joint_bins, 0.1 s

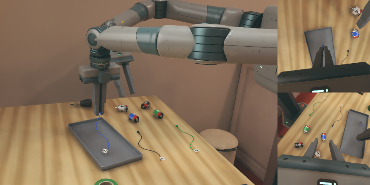R joints 102 47 -115 89 -50 69 -87, 601 -236 107, -22 45 -86, 90 43 0, 46. L joints 91 -9 -99 42 -80 81 -25, 731 -119 90, 1 -6 -100, -97 -25 1, 8. Torso joints 609. Camera 874 787 506, -28 -89 -35, -96 28 6

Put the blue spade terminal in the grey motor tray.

128 128 128 128 128 128 128 91 124 125 127 122 127 126 125 0 128
